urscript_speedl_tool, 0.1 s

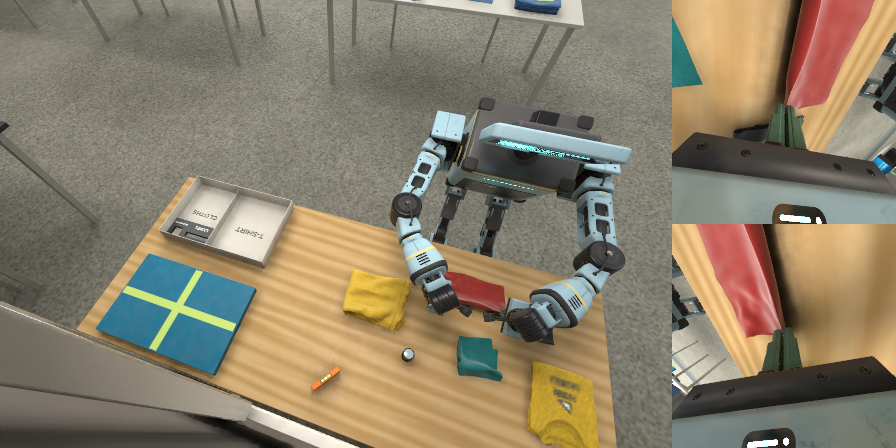R 322 1097 415, 17 89 42, -29 45 -84, 2. L 538 1098 346, 16 89 43, 29 -46 84, 2. Base. Camera 1136, -2 84 54, 100 2 0

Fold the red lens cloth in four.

speedl(in_tool([-0.003, 0.051, 0.008, 0.14, 0.01, -0.01]), a=5) # right
rq_move(254) # right
speedl(in_tool([0.003, -0.051, 0.013, -0.16, -0.02, 0.00]), a=5) # left
rq_move(253) # left
set_base([0.000, 0.000, 0.00])
